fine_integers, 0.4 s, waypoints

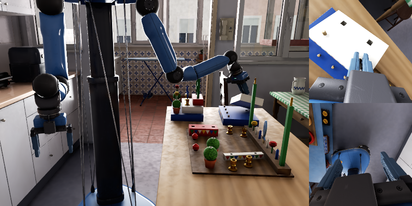R 480 -215 119, 0 0 -100, 0 -100 0, 94. L 138 768 175, 8 47 -88, 96 20 20, 10. Base. Camera 1295 -94 495, -93 26 -27, 27 96 0
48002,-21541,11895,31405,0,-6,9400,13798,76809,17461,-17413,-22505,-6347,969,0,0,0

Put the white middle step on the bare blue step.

48021,-21531,11866,31415,1,-4,9400,16644,75433,13790,-15162,-20828,-6652,0,-3,20,0
